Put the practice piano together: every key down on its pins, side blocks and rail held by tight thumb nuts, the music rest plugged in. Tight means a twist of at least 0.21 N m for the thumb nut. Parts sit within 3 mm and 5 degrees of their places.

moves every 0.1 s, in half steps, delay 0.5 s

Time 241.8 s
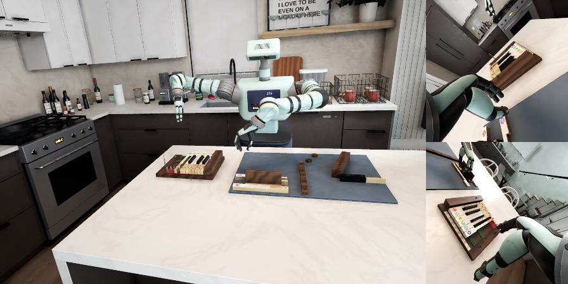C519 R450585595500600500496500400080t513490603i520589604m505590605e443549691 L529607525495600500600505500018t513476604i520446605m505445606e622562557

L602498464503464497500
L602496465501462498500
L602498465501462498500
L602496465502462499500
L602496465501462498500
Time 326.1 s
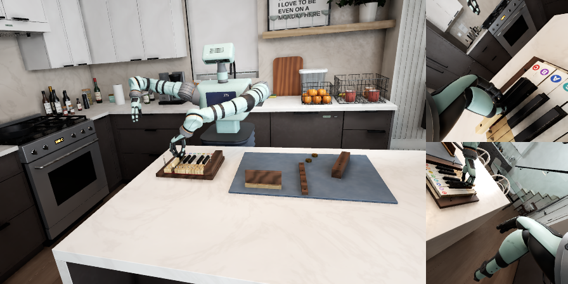C519 R389585613500600500496500400080t513490603i520589604m505590605e383549709 L449618550500600500598501479006t513470605i519452605m505451605e533568580

hold
hold
L502496501498500501500
hold
L503500503
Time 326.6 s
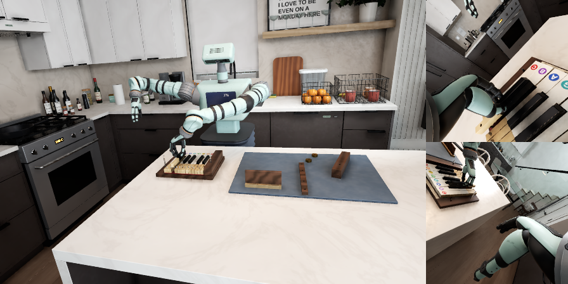C519 R389585613500600500496500400080t513490603i520589604m505590605e383549709 L449618550499600501597501475006t513470605i519452605m505451605e532569581

L503502503
L502504501
L502504501
L503502503
hold
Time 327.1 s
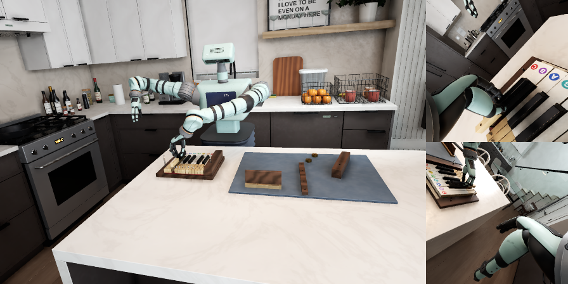C519 R389585613500600500496500400080t513490603i520589604m505590605e383549709 L449618550499600500597501475006t512470605i519452605m505451605e532569581

hold
hold
hold
L502494499506500498500
L501494498511498497500
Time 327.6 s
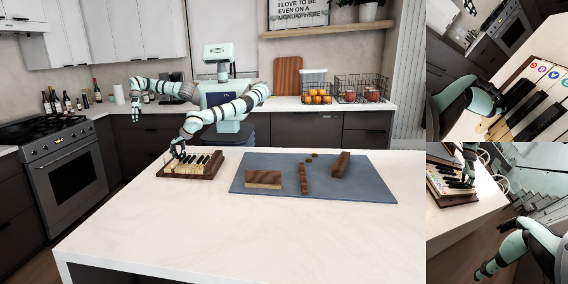C519 R389585613500600500496500400080t513490603i520589604m505590605e383549709 L448620550499600500597501475006t512470605i519452605m505451605e532570581

L502498501510498497500
L503504503
L505508503498500501500
L505506503497500503500
L506506505494500502500
L504506505494500502500
